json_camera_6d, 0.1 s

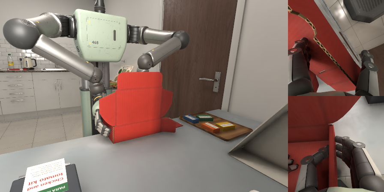R -144 143 638, 37 78 -51, -86 8 -50, 5, tips 0 -18 143, 23 5 146, 0 5 146, -23 5 147. L -25 139 803, -5 99 13, 16 -12 98, 126, tips 0 76 145, 23 -74 147, 0 -74 146, -23 -74 146. Base. Camera 1146, 3 -97 -22
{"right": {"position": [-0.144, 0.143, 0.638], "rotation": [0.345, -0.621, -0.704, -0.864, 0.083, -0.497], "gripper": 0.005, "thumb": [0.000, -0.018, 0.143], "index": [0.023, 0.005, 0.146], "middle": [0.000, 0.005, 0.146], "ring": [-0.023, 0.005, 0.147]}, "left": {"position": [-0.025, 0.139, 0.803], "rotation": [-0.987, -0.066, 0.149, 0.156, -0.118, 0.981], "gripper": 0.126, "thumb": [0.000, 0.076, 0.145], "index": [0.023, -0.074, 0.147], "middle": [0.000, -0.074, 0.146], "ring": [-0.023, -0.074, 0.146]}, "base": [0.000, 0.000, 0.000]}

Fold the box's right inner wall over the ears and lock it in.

{"right": {"position": [-0.141, 0.153, 0.639], "rotation": [0.337, -0.640, -0.690, -0.866, 0.077, -0.494], "gripper": 0.000, "thumb": [0.000, -0.016, 0.142], "index": [0.023, 0.001, 0.144], "middle": [0.000, 0.000, 0.144], "ring": [-0.023, 0.001, 0.145]}, "left": {"position": [-0.025, 0.155, 0.815], "rotation": [-0.983, -0.071, 0.168, 0.180, -0.220, 0.959], "gripper": 0.117, "thumb": [0.000, 0.075, 0.145], "index": [0.023, -0.052, 0.153], "middle": [0.000, -0.059, 0.152], "ring": [-0.023, -0.070, 0.148]}, "base": [0.000, 0.000, 0.000]}
